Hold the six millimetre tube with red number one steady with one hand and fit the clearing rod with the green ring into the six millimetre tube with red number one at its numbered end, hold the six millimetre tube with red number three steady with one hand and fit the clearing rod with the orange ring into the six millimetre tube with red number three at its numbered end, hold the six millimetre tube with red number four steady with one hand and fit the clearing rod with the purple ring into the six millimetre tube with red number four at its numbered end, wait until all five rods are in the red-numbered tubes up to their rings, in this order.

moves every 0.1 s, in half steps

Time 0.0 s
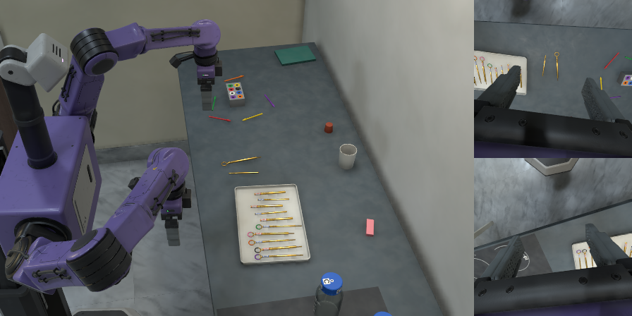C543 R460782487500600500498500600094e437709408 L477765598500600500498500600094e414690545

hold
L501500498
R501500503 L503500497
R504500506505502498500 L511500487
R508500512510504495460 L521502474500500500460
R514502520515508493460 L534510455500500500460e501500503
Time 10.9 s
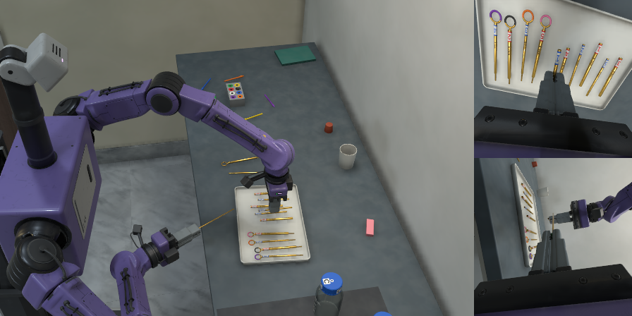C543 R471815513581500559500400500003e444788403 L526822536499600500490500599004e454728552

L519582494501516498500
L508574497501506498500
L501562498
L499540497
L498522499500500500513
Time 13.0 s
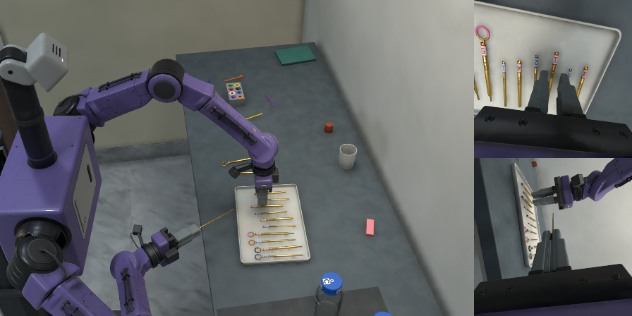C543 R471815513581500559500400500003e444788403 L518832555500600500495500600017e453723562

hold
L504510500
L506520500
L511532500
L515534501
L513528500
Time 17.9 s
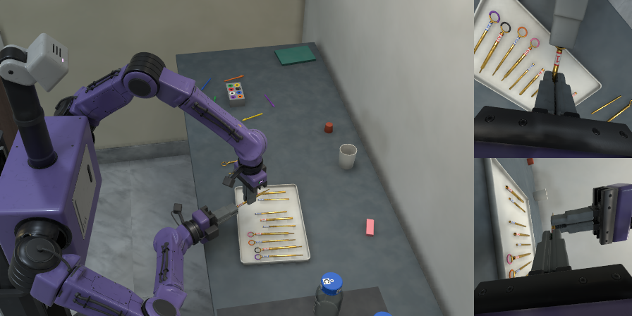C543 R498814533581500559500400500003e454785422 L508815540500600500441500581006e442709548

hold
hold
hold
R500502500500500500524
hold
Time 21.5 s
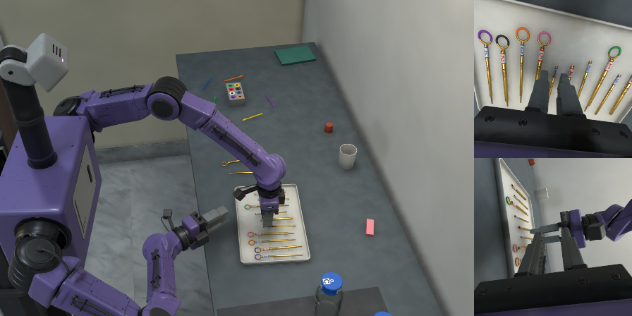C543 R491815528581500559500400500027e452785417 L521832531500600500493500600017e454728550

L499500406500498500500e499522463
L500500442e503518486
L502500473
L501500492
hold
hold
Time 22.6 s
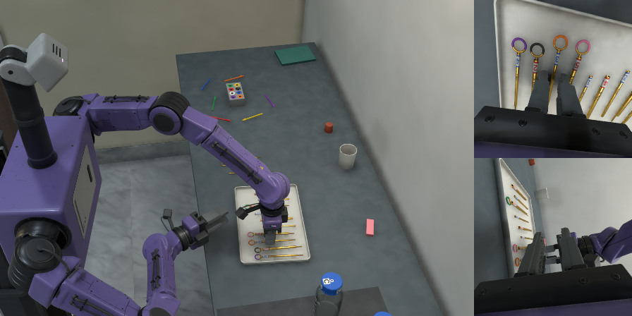C543 R491815528581500559500400500027e452785417 L522837520499600500492500600017e455736545

L506518500
hold
L500502500
hold
L500500500501498498483
hold
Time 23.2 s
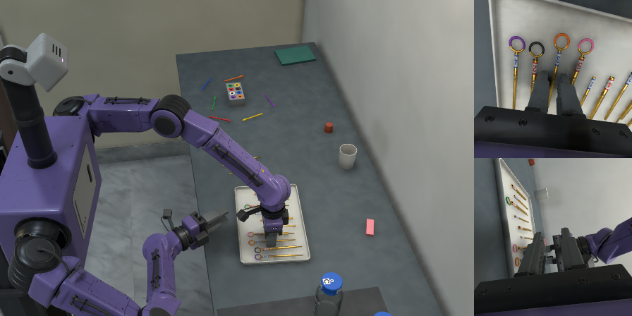C543 R491815528581500559500400500027e452785417 L523839520500600500492500600017e456739544

L500500500500500500500
hold
L500496500
L500486500
L499468502
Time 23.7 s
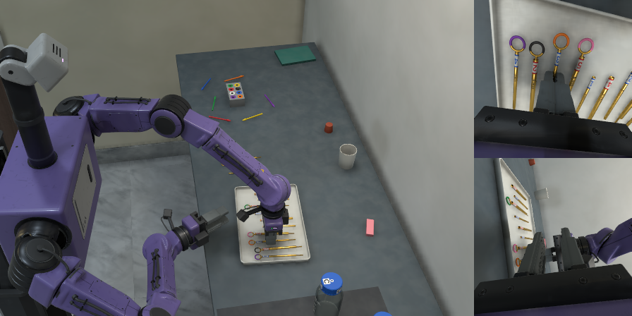C543 R491815528581500559500400500027e452785417 L523838520500600500492500600004e456738544

L497448503500498500500
L489434511500490500500
L481426523500480500500
L471426536500470500500
L463426546499462502500
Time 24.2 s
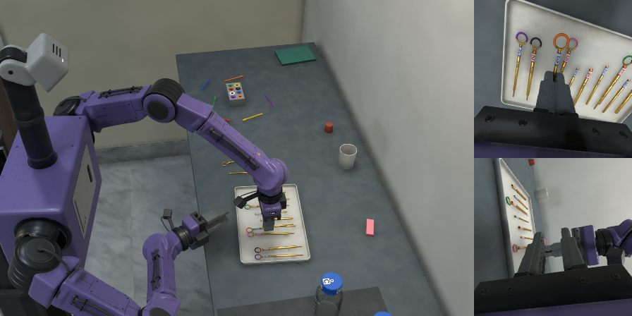C543 R491815528581500559500400500027e452785417 L520824524501600500482500598004e452725546

L459438553499458502500
L456456554499456502500
L458478555499458502500
L459492553499458502500
L466498545501464503500
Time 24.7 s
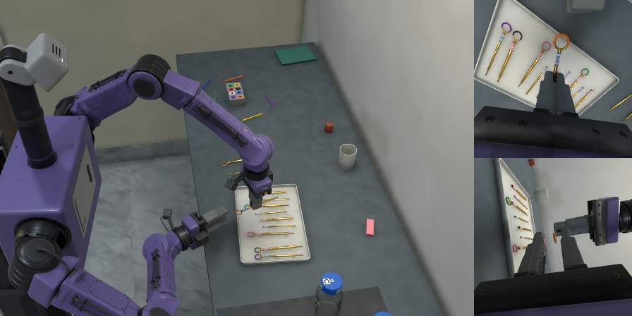C543 R491815528581500559500400500027e452785417 L511815536500600499451501587004e444711550

L475500531502474501500
L487500517500486500500
L493500506500494500500
hold
hold
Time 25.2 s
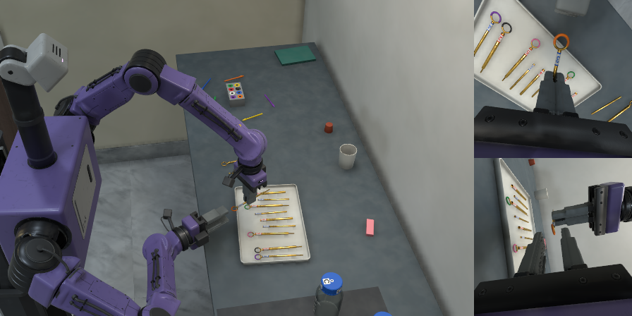C543 R491815528581500559500400500027e452785417 L508815540500600500441500581004e442708551

hold
R509500505
R518500513
R530500522
R535500526e508502524
R528500521e506502519 L499500502
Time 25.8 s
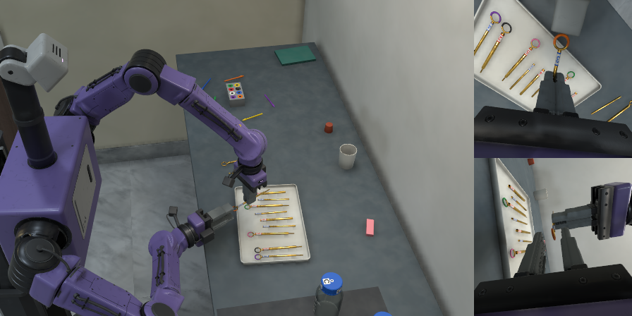C543 R495815531581499559500400500027e453785420 L508815540500600500441500581004e442708550

R519500512e502502511
hold
hold
hold
R500500500499500502474
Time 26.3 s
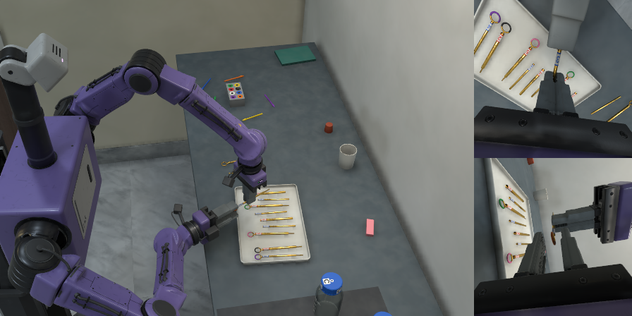C543 R498815532581500559500400500027e454785421 L507815540500600500441500581004e442708551

hold
hold
hold
R498500499
R489500494
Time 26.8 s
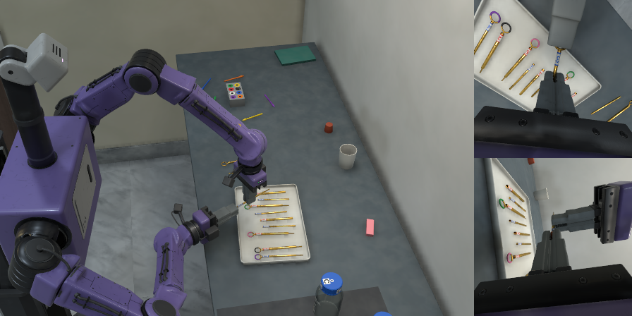C543 R498815532581500559500400500003e454785421 L507815540500600500441500581004e442708551

R478500485
R456500469
R436500454
R423500443
R419500442e470512444
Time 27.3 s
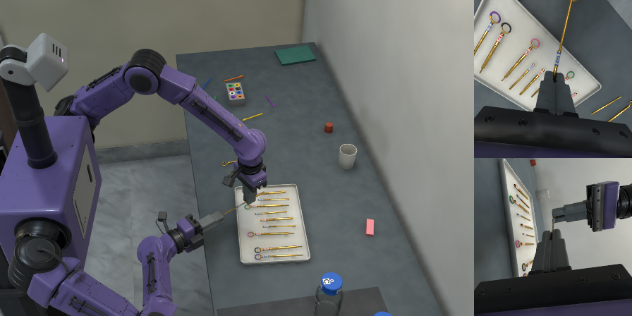C543 R487815525580501559501400500003e451785414 L507815540500600500441500581004e442708551

R419500442e465514444
R422500445e464514448 L500500500
R438498455
R458500469
R480500484
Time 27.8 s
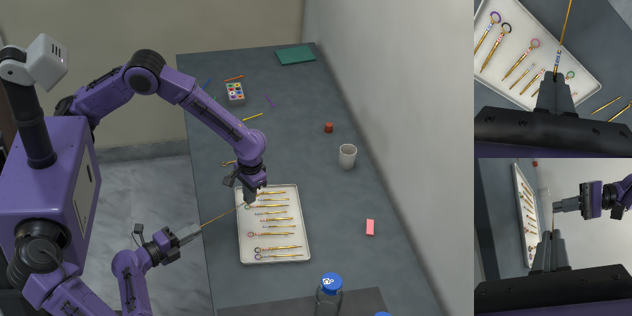C543 R471814513581501559501400500003e444787403 L507815540500600500441500581004e442708551

hold
hold
hold
L504500495500504500500
L509500488500510500500
L521500474500522500500
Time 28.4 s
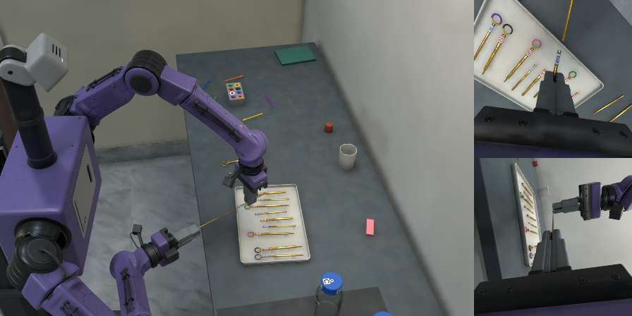C543 R471815513581500559501400500003e444788403 L508815539500600500443500582004e442709550

L532500461500532500500
L538500450500540500500
L541504447501542498500
L542518445501542498500
L541538447500542500500
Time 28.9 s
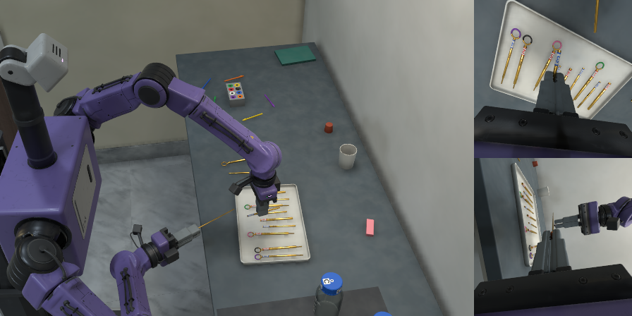C543 R471815513581500559501400500003e444788403 L517817528500600500472499596004e448717548

L537558452500540500500
L533570459498534499500
L521578472499524497500
L512576485
L504568495
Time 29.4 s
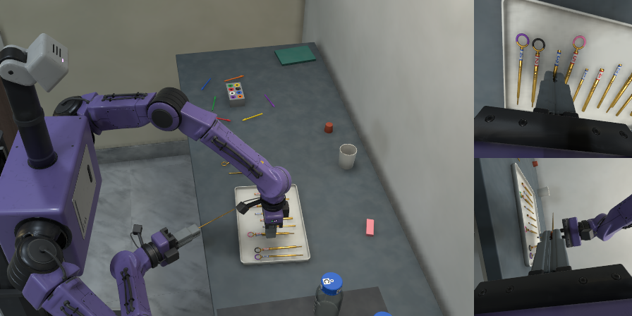C543 R471815513581500559501400500003e444788403 L523833521500600500492500600004e455733545

L501554498
L500534500
L499516502500500500513
L499506502
hold
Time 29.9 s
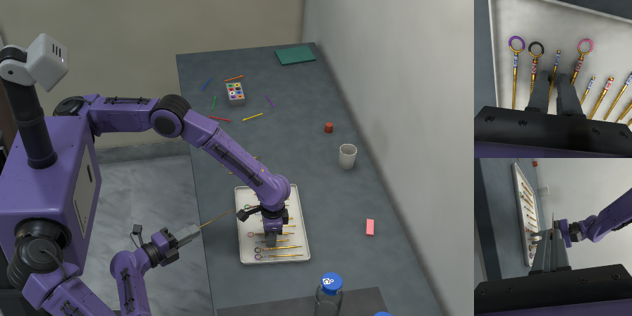C543 R471815513581500559501400500003e444788403 L523839521500600500492500600017e456739545

hold
L500496500
L500486500
L499474502
L501464509
L498462523
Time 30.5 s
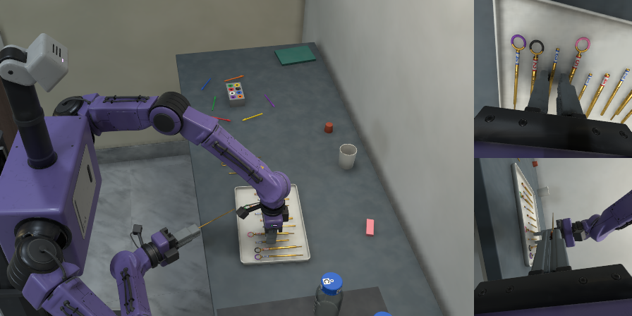C543 R471815513581500559501400500003e444788403 L523836521500600500491500600017e455736545

L497472554
L495488586
L496498612
L496500623500498500500
L495500626
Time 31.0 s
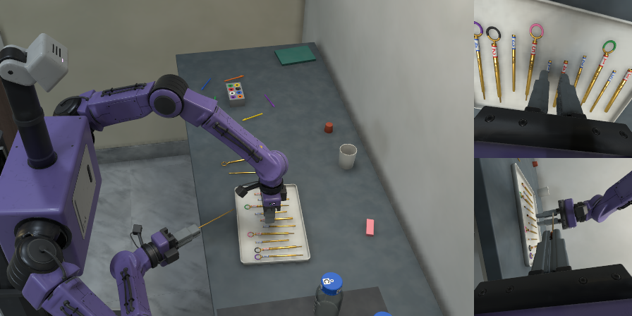C543 R471815513581500559501400500003e444788403 L522832540500600500491500600017e455729555

L494500624
L493500621
L494498613
L495500588
L498500555500498500500
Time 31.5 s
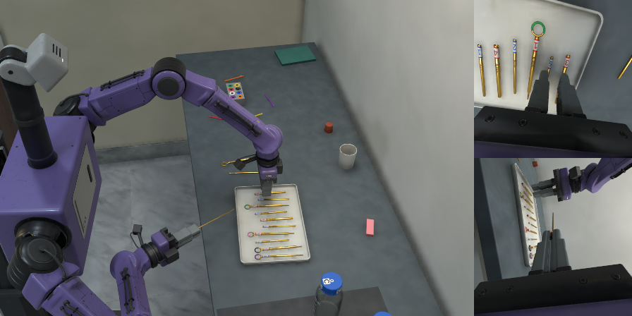C543 R471815513581500559501400500003e444788403 L521832566500600500491500600017e454726569

L500500523
hold
hold
hold
hold
